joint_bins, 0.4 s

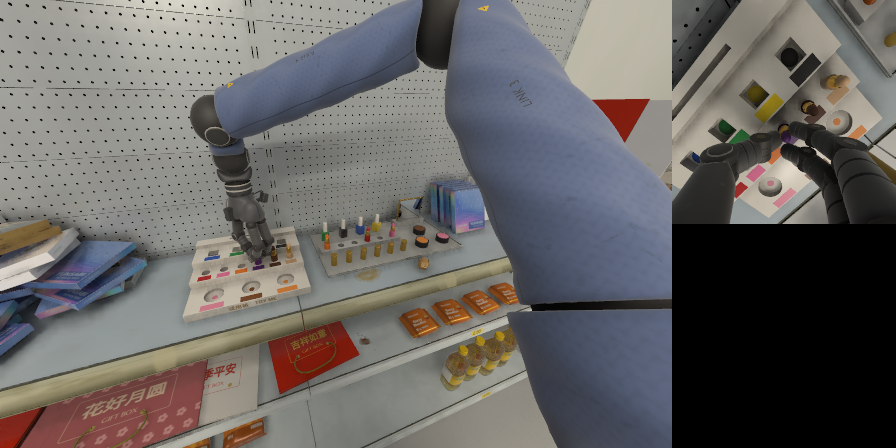R joints 131 13 -120 103 -64 36 -44, 707 28 81, -3 -2 -100, -76 -65 4, 1, tips 0 -13 176, 15 15 178, -15 6 175. Torso joints 527. Base. Head -18 28. Camera 143 -31 451, 84 -27 -47, -31 -95 0

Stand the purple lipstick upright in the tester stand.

129 128 129 127 127 130 127 10 128 120 130 128 140 131 128 131 128 128 128 128 128 128 128
